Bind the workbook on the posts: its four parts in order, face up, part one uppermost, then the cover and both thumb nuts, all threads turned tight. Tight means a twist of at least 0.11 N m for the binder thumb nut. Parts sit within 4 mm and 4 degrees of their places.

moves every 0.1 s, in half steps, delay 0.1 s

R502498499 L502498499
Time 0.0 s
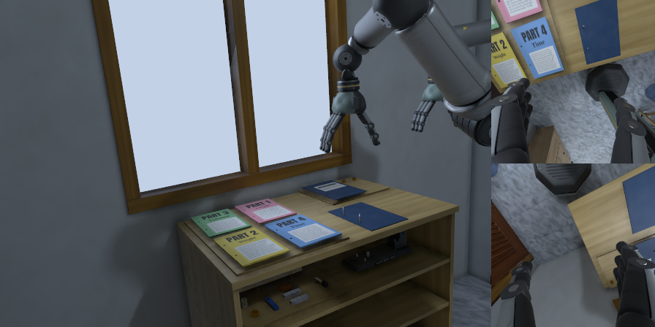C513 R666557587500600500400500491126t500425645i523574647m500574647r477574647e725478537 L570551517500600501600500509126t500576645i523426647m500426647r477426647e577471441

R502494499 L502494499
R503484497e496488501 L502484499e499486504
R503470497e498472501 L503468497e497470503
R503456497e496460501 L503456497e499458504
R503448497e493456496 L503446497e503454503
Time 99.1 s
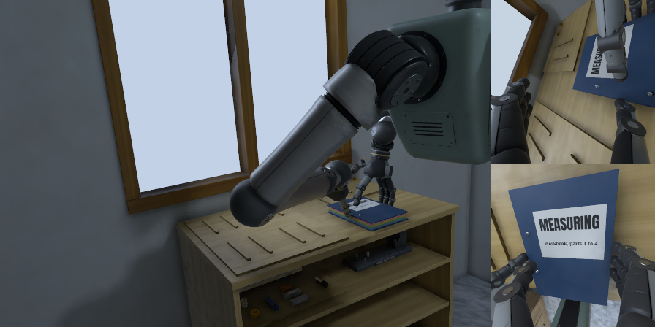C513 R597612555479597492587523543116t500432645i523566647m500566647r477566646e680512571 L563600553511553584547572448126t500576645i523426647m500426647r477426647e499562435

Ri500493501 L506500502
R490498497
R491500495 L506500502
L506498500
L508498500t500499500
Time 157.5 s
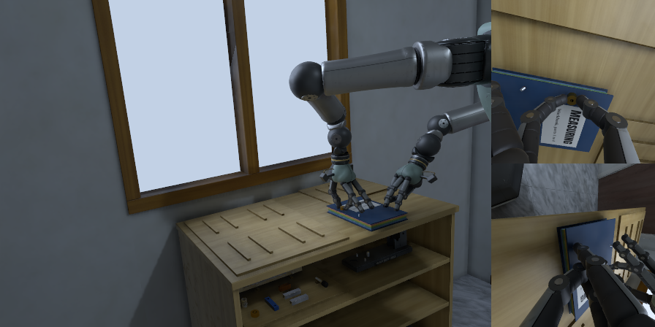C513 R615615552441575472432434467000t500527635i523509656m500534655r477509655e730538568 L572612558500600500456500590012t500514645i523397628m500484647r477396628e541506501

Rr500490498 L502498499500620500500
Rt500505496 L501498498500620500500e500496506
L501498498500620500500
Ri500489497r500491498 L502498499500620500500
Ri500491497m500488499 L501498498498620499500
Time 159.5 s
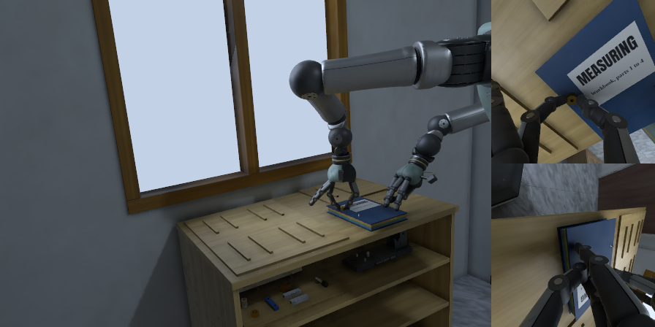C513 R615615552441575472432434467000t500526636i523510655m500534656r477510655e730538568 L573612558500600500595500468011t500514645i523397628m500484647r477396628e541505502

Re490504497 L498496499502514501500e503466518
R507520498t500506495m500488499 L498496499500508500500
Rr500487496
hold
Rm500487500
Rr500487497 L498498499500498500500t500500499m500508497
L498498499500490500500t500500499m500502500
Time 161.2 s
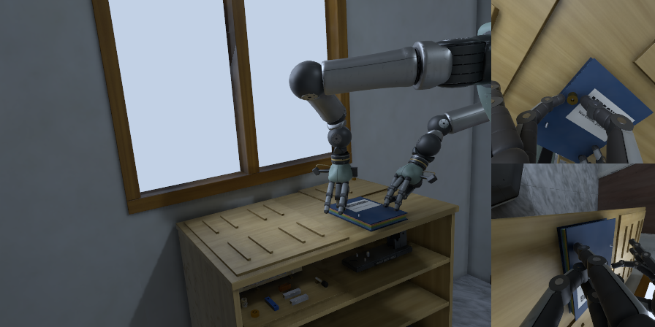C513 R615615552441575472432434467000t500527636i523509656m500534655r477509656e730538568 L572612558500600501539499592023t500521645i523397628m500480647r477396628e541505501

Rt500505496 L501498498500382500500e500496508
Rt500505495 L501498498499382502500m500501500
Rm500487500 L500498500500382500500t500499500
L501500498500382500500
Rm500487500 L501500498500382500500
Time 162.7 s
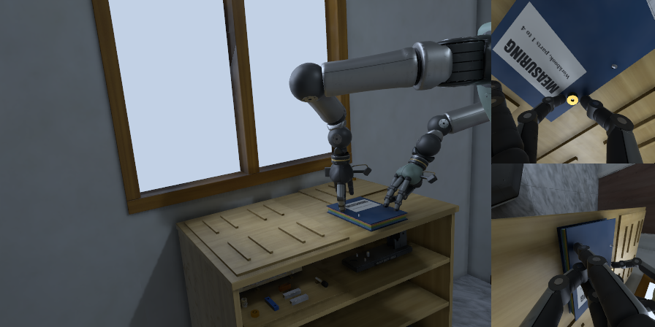C513 R615615552441575472432434467000t500526635i523509656m500534656r477509655e730538568 L572612558500600501478501402021t500520645i523397629m500481647r477397629e541506500

L500498500500380500500e500498506
L502500499499396502500
L502498501501440502500
L501500498500480500500
Rt500505495
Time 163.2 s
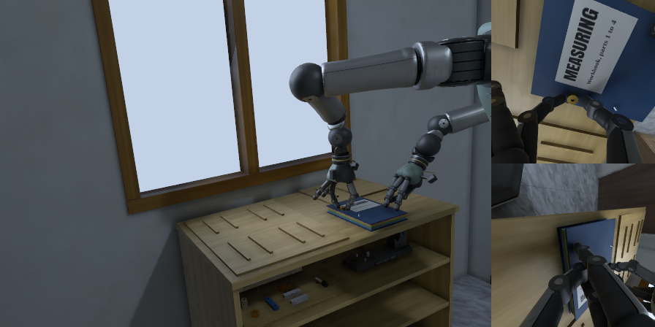C513 R615615552441575472432434467000t500526636i523509656m500534656r477509655e730538568 L572612558500600501564501423021t500520645i523397629m500481647r477397629e541506501

hold
Rr500491497 Lt500494500i500499499m500506500r500499499
Lm500511496
Rt500506495 Lt500495500m500511496
Lt500496500m500511496
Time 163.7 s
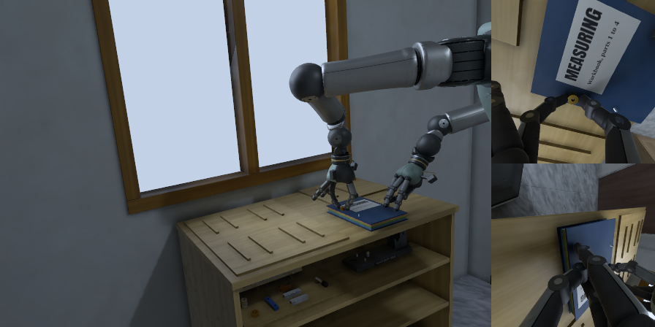C513 R615615552441575472432434467000t500526635i523509656m500534656r477509655e730538568 L572612558500600500565500424014t500517645i523397629m500485646r477396628e541506501

L502498499t500494499m500511495
Rt500506496 Lt500492499
Rr500490497 Lt500490498
Ri500488496 Lt500489497
Rt500505495 Lt500488495
Lt500489494
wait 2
Rr500490497
L500498500502514501500
L500496500500558500500
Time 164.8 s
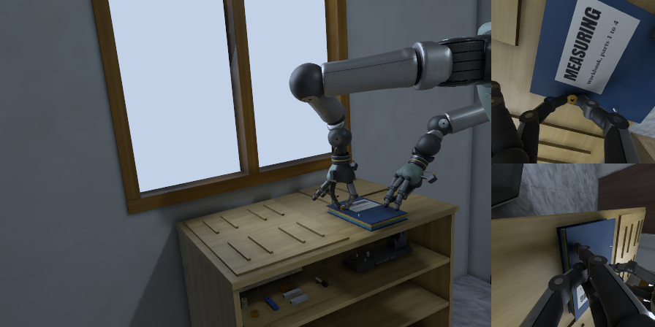C513 R615615551441575472432434467000t500526635i523509655m500534656r477509655e730538568 L572612557500600500565500424012t500515645i523397628m500484646r477396628e541506501

L499496502500600500500
L499498502500616500500
L499496502500618500500
L500496500500618500500e500496506
L502498501500620500500
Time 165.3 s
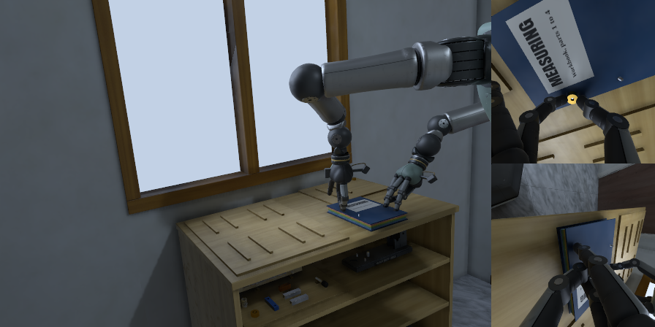C513 R615615551441575472432434467000t500526635i523509655m500534656r477509655e730538568 L572612558500600500475500403012t500514644i523397628m500484646r477396628e541506501

Ri500488497 L502498501501618498500
Rt500505496 L502498501499616498500
Ri500489497m500488498r500490498 L502498501500618500500
L502498501500618500500e500494508
Rm500488499 L502498501500618500500
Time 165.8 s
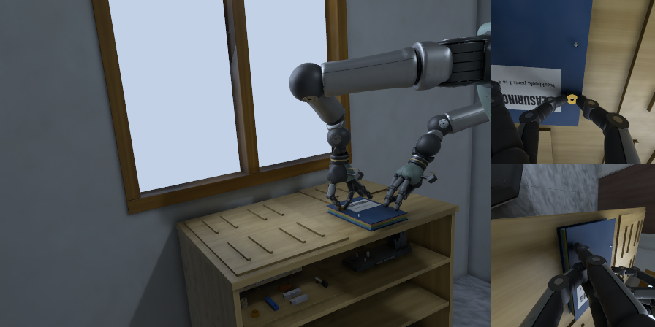C513 R615615552441575472432434467000t500526636i523509656m500534655r477509655e730538568 L572612558500600501405500468011t500514644i523397628m500484646r477396628e541506501

Rr500492498 L502498501500618500500
Rr500489497 L502498501500618500500
Rt500505495 L502498501500620500500
Rm500488500 L501498498500618500500
Rr500489496 L501498498500620500500e500494508
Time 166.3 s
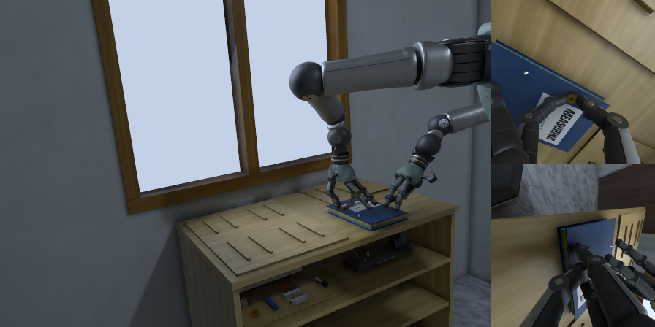C513 R615615552441575472432434467000t500527635i523509656m500534655r477509656e730538568 L572612559500600501429500570011t500513644i523397628m500484646r477396628e541506501

L501498498500620500500
Rr500490497 L502498499500604500500
Rr500491497 L501500498500560500500
Rm500488499
L501498498500502500500
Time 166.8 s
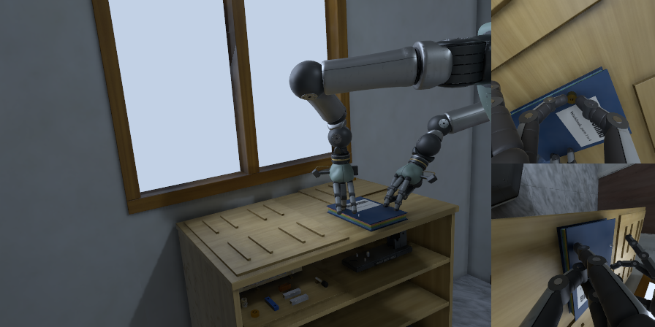C513 R615615552441575472432434467000t500526635i523509656m500534656r477509655e730538568 L573611558500600501514499599011t500513644i523397628m500484646r477396628e541505502

Rt500506496
L501500498500498500500t500501501m500508497
L501500498500492500500t500501500m500502499
Rt500508493 L501500498500478500500m500499500
Rt500505495 L502500499500456500500
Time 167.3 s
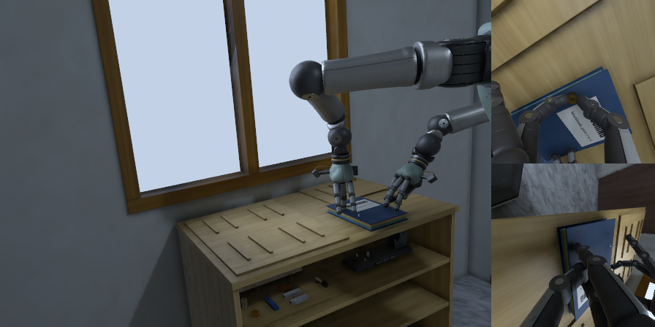C513 R615615552441575472432434467000t500527636i523509656m500534656r477509655e730538568 L572611558500600501507499600013t500515644i523397628m500484645r477396628e541505501

L502500499499446502500t500500499m500498500
L503500497499466502500
Rt500505496 Lt500501500m500498500
Rm500487499 Lm500499500
L501498498m500501500
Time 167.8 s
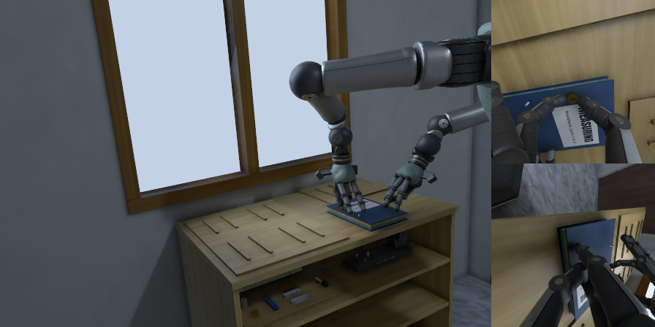C513 R615615552441575472432434467000t500527636i523509655m500534656r477509655e730538568 L573612558500600501482499598017t500516644i523397628m500481646r477396628e541505502

Rr500490498 Lm500502500
L498500499
Rt500505495r500491498 L498502499t500499499
Rm500488499r500492498 L501502498
L501502498
L501502498
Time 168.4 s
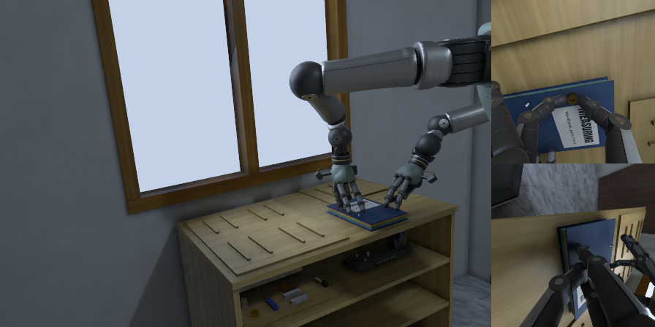C513 R615615552441575472432434467000t500526636i523509656m500534656r477509656e730538568 L572612558500600500482500598015t500516644i523397628m500483646r477396628e541505502

Rm500488499r500493498 L501502498
L501502498
L501498498t500498500
hold
Rt500506496i500488496
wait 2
Rt500505495
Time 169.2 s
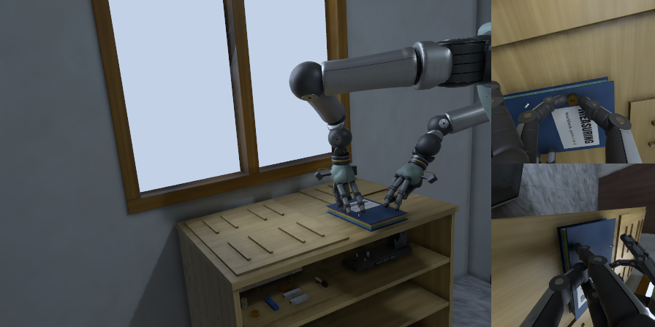C513 R615615552441575472432434467000t500527636i523510655m500534655r477509656e730538568 L572612558500600500482499598015t500516644i523397628m500483646r477396628e541506502

L502500499t500501501i500501501m500500501r500501501
Rr500493497 Lt500502501m500503501
Ri500487496
Rr500492497 Lm500504500
Rr500490497 Lm500505500
Rr500493498 Lt500499500m500502499
Lt500489496i500502502m500517493r500503503
Lt500479490i500505504m500531483r500506505
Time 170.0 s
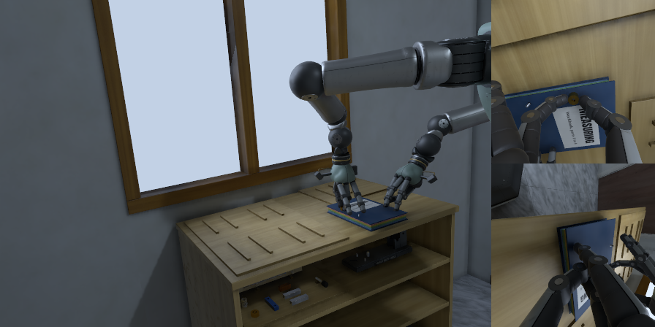C513 R615615552441575472432434467000t500527635i523509655m500534655r477510655e730538568 L572612558500600500482500598015t500518645i523397629m500485647r477397629e541505502

Lt500473485i500506505m500540474r500506505
R507518498i500486496 Lt500474486i500506505r500506505
Rt500505496 Li500506505r500506505
Rr500492499 Li500506505r500506505
L502500501500504500500i500507505r500507505
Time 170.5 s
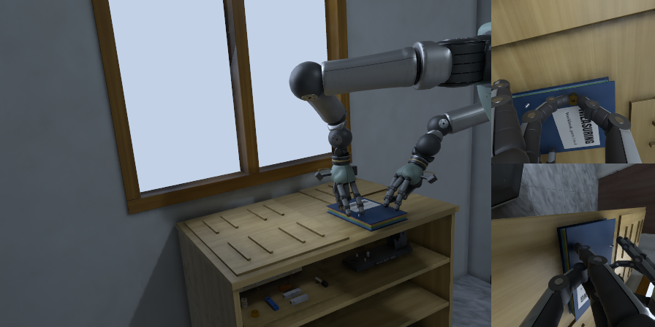C513 R615615552441575472432434467000t500526635i523509655m500534655r477510655e730538568 L572612558500600500482500598010t500515643i523406637m500487646r477406637e541506502

Rr500490498 L502500501500528500500
Ri500486496r500491498 L502500501501554498500
Rt500505495r500493498 L500500500501566498500i500502501r500502501
L500500500500568500500i500503501r500502501
Rm500488500 L502500501502568501500i500503502r500503502
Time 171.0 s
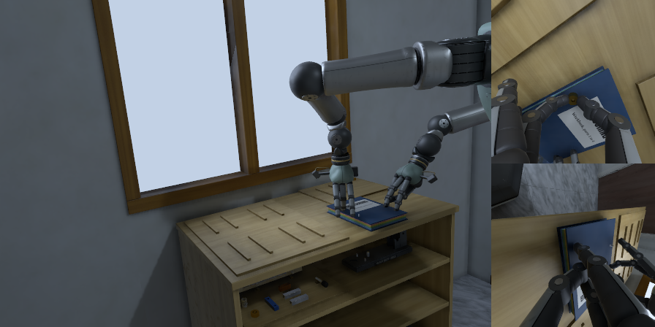C513 R615615552441575472432434467000t500527635i523509656m500534655r477509656e730538568 L572612558500600500522500598010t500514643i523412640m500487646r477412640e541506502

L502500501500568500500i500504502r500504502
Rr500492498 L500500500500568500500i500505503
Rm500488499 L500500500500568500500i500502501r500502501
L500500500500568500500i500502501r500502501
L502500501500570500500e499494504
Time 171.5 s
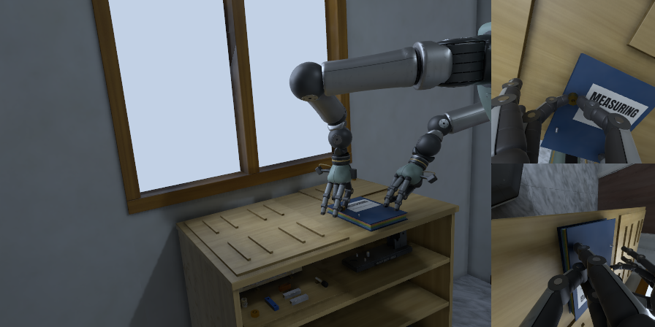C513 R615615552441575472432434467000t500526636i523510656m500534656r477510656e730538568 L572612558500600500575500566009t500514643i523417643m500487646r477416643e541506502

Rr500493498 L502500501501568498500
L500500500501568498500i500502501r500502501
Rt500506496 L501500498500570500500
Rr500492497 L502500499500570500500
Rm500488498 L502500501500568500500
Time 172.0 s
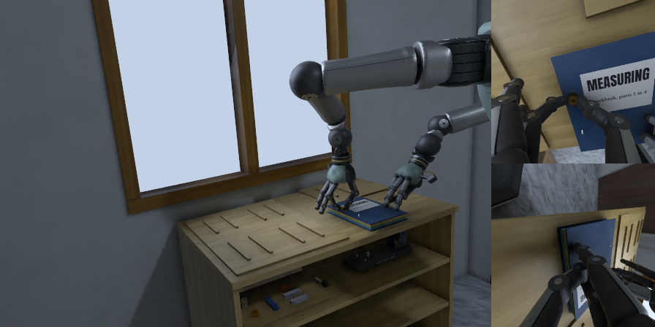C513 R615615552441575472432434467000t500526636i523509656m500534656r477510656e730538568 L572612558500600500600500507009t500514643i523419644m500487646r477418644e541505502

Rt500505496 L500500500501564498500
Rt500505495m500488499r500491497 L501500498501540498500
Rr500492498 L501500498500516500500
hold
Rt500505495 L501498498500500500500
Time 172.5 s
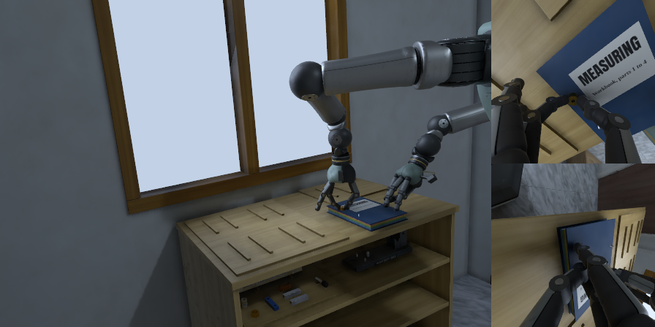C513 R615615552441575472432434467000t500527635i523509656m500534655r477510655e730538568 L572612558500600501595500470009t500514643i523419644m500487646r477419644e541505502

Rr500490497
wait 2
Rt500505496r500490497
Rr500489497 Lt500479490m500534480r500501500
Lt500491496m500516493
Lt500501500m500501500r500499500
Rt500505495r500490498 L502496501m500499500r500499500
Rm500488500
Lt500500499m500500499
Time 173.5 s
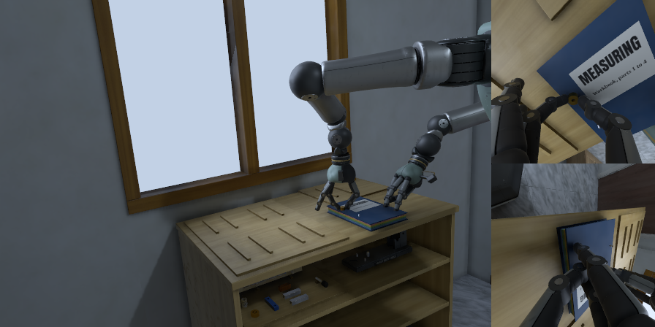C513 R615615552441575472432434467000t500527635i523509655m500534655r477509656e730538568 L572612558500600501596500471014t500517644i523419644m500485646r477418644e541505501

Rr500490497 L500496500t500502500m500499500
Rr500489496 L500492500t500506500i500495497m500494500r500495497
L502490499t500508501i500488492m500494500r500489493
Ri500487495m500488499r500492497 L502480499t500506501i500483489r500488492
Rr500491498 L502466501500498500500t500503501r500488491
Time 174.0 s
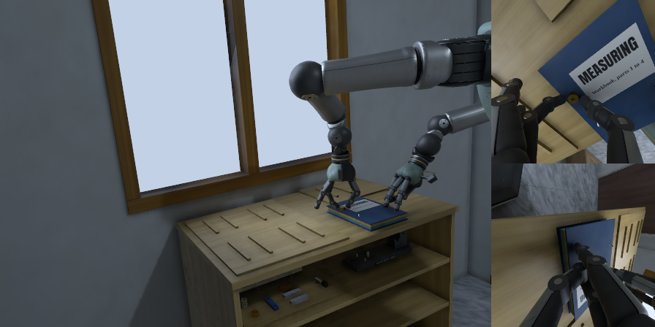C513 R615615552440575472432434467000t500526635i523509655m500534656r477508655e730538568 L572611558500600501596500471022t500521644i523415642m500480646r477414642e541505501

L507458512500484500500i500490492r500489491
Rt500506496i500486495r500491498 L513462529498464499500i500494495r500491493
Ri500487496r500492498 L523476552496440499500r500495496
Rr500491497 L530494569496418499500r500497498
Rt500508493 L534504576497408497500i500499499
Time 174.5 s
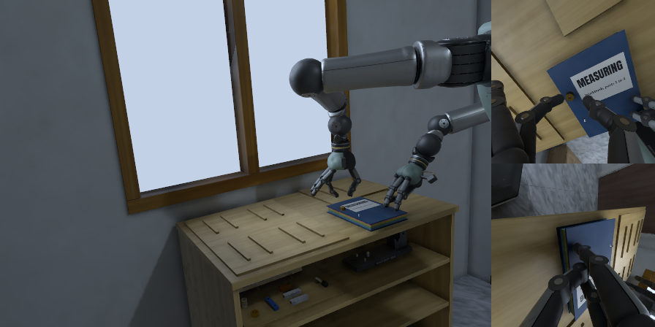C513 R615615551440575473432434467000t500526636i523509655m500534656r477509656e730538568 L575602564501600500600499497028t500524645i523398630m500478646r477399630e542503506

Rt500505495i500486496m500488498r500493498 L536504579497404497500e531496580
Rt500505496r500492497 L534504576497404497500
Ri500484495 L536502579497404497500
Rt500505496i500485496m500487499 L536504577497404497500
Rr500490497 L536504579496404499500
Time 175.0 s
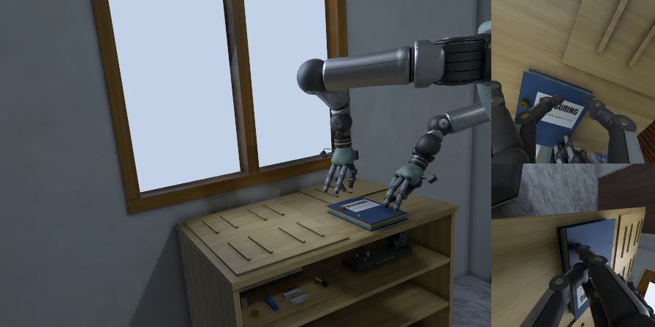C513 R615615552440575472432434467000t500527635i523509655m500534655r477509655e730538568 L584603586506600498566498575028t500524645i523398629m500478646r477397629e550504527

Rm500487500 L536504577496404499500
Rt500505495m500487500r500489497 L536504577499404498500e543510554
Ri500486496 L534502576504404495500e535514543
Rt500505495m500487500 L534502576510404495500e527522529
Ri500487496r500490498 L535504574512404495500e528528527
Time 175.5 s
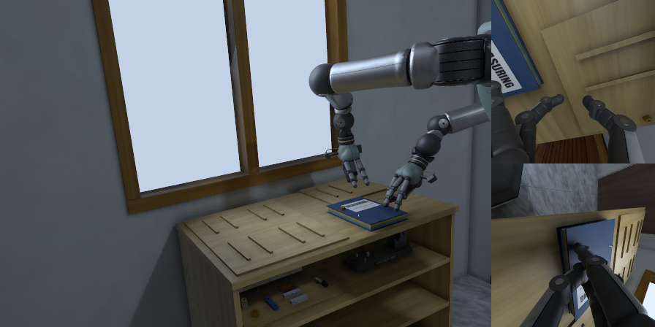C513 R615615552441575472432434467000t500527635i523509656m500535656r477509655e729538568 L594605607510599503482499598028t500524645i523397629m500478646r477398629e561508542

Ri500488496m500488499 L537504573512406495500e533524530
Rr500491498 L539504576514404494500e538526534
Ri500487496r500492498 L537504575514404496500e547526538
Rm500488499r500491497 L536504577514404496500e560524546
Rt500505496i500487496 L538502577514406494500
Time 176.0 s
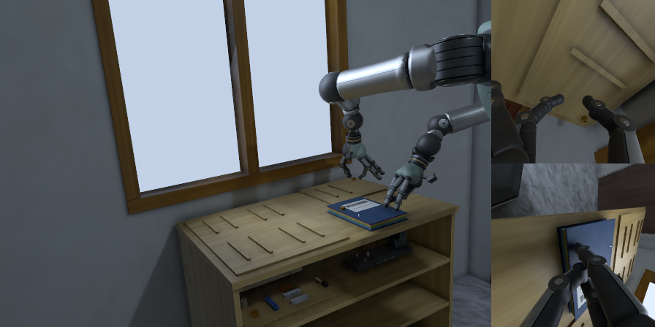C513 R615615552441575472432434467000t500526635i523509655m500534656r477509656e730538568 L604606631503597522408494538028t500524645i523397629m500478646r477398629e574516553

L535502573512408493500
Rr500491497 L532504570512410495500
Rm500488498 L523510567509430496500
Rr500492498 L510520561507454498500
Rm500488499 L497520547504476499500
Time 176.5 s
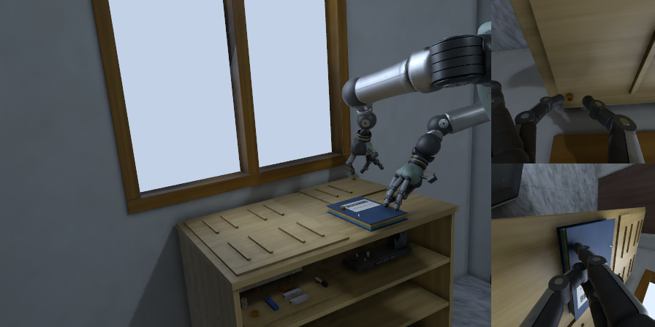C513 R615615552441575472432434467000t500526636i523509655m500534655r477509655e729538568 L611608649490595528405499468028t500524645i523397629m500478646r477398629e592520563

L491518531
Rt500505495 L491510516
L497502503502500501500
Rm500488500
hold
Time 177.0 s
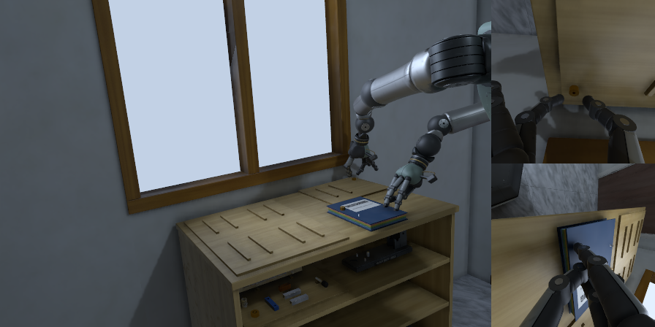C513 R615615552441575472432434467000t500527635i523509656m500534655r477509656e729538568 L610612657487595528410500457028t500524645i523397629m500478646r477398629e606522567

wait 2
Rm500488499r500491497
hold
L499498496
Rt500506496
Rr500490498
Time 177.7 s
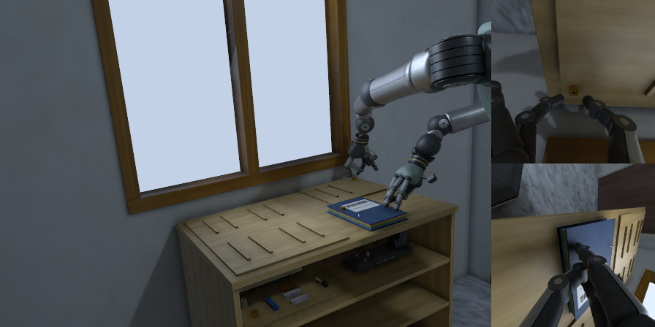C513 R615615552441575472432434467000t500526635i523509655m500534656r477509655e729538568 L610612657487595529410500457028t500524645i523397629m500478646r477398629e606522567

L501500496
Rt500505496
Rt500505495r500492498 L502504494
Rr500490497 L504508493
L502510494
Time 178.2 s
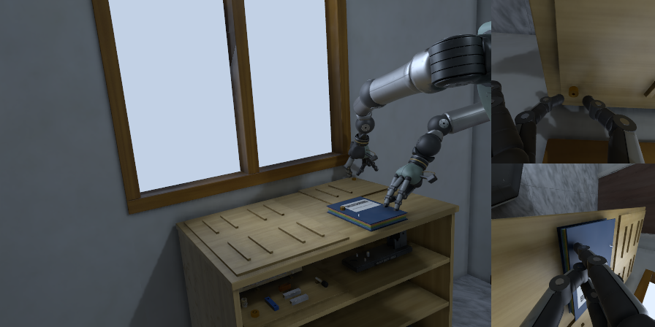C513 R615615552440575472432434467000t500527636i523509655m500534656r477509656e729538568 L610613656487595528410500457028t500524645i523397629m500478646r477398629e605522567

Rr500491497 L501508496
Rr500492498 L501508496
Rr500492497 L501508496
Rm500488499 L501506498
L499502502
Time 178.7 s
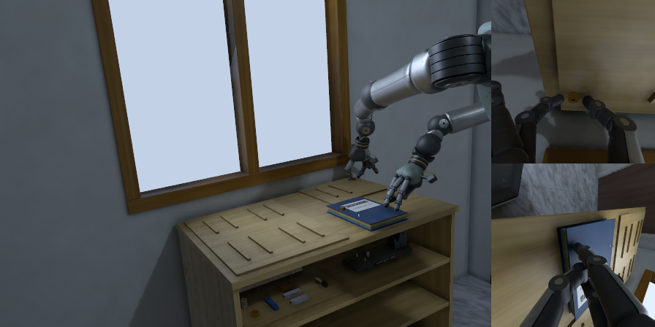C513 R615615552440575472432434467000t500526635i523509655m500534656r477509655e729538568 L610616656487595528410500457028t500524645i523397629m500478646r477398629e606524566

Rm500488498 L498500501
Rt500505496r500490497 L498500499
Rm500488499r500489497 L498502499
Rt500505496 L501498496
hold
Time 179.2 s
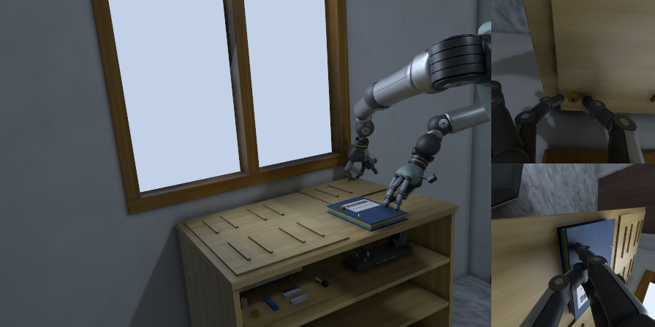C513 R615615551441575472432434467000t500527635i523509655m500534655r477509655e729538568 L610616657487595528410500457027t500524645i523397629m500478646r477398629e609524567

Rt500505495
Rm500488500r500490497
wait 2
Lt500499500
Lt500496500m500504500
Lt500495500
hold
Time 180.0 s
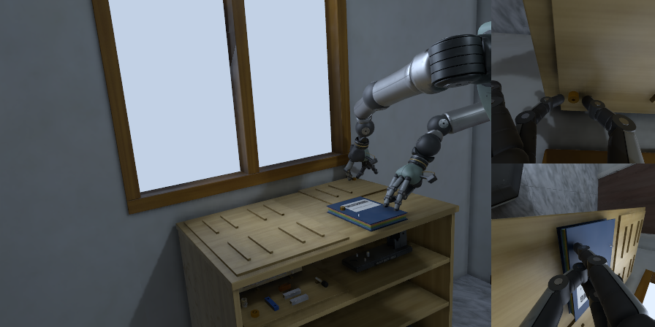C513 R615615552441575472432434467000t500526635i523509655m500534656r477509655e729538568 L610616657487595528410500457025t500523645i523397629m500480646r477398629e608524567

Rm500488499 Lt500495500m500504500
Rt500505496r500489498 Lt500495500m500504500
Lt500495500m500504500
Rr500490497 Lt500495500m500504500
Rt500506496r500491498 L501500496t500498499m500502499
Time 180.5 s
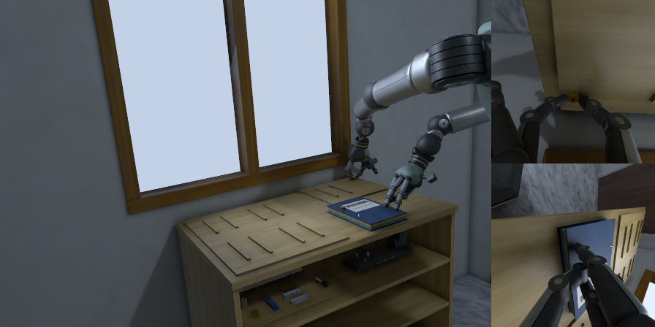C513 R615615552440575472432434467000t500526636i523509655m500534656r477509656e729538568 L610616657487595528410500457015t500518645i523397629m500484647r477398629e608524567

Rr500491498 Lt500495498i500503503m500507497r500502501
Rm500488498 Lt500492497i500506505m500512495r500505504
Rm500488499r500492498 Lt500492497i500506505m500512495r500506505
Rt500505495r500492497 L501498496t500492497i500506505m500512496r500506505
Rr500493497 L502486494t500492497i500506505r500506505
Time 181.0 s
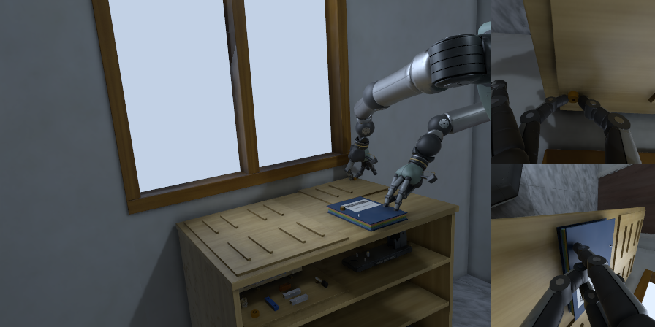C513 R615615552440575472432434467000t500527636i523509655m500535655r477508656e730538568 L610616657487595528410500457013t500516645i523403634m500485646r477403634e608524567

Rm500487500 L502468492i500506505r500507505
L499450481500504500500i500506505r500507504
L495440465500510500500r500507504
Ri500487496r500491497 L475454441500520500500r500507504
Rm500488499r500490497 L459478420498530499500r500507504
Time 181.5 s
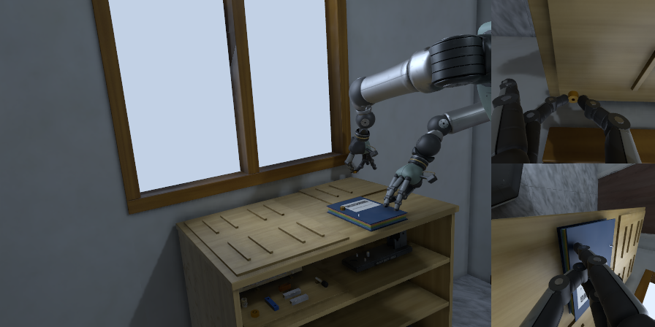C513 R615615552441575472432434467000t500526636i523509655m500535656r477509655e729538568 L610605652488595530407500462013t500516645i523411640m500486646r477413640e596520564

L442490404498538499500r500507504
Rr500489497 L433488406498540499500
L426486408499540498500i500499499r500504502
Rm500488499 L424488408499540498500
Ri500488496r500490497 L428488409498540499500
